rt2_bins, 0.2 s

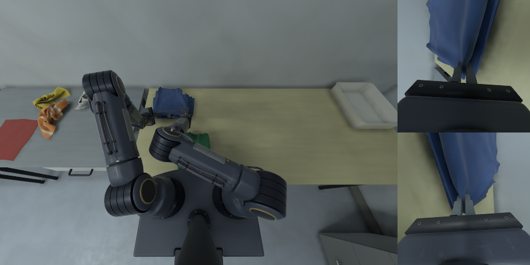R 589 103 57, 73 12 -67, 68 -12 72, 7. L 588 305 57, 73 -9 -68, -68 -10 -72, 9. Base. Head 0 62. Camera 38 2 813, 47 0 -88, 0 -100 0

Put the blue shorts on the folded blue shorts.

0 127 128 128 128 127 128 207 127 128 129 128 128 128 208 128 128 128 128 128
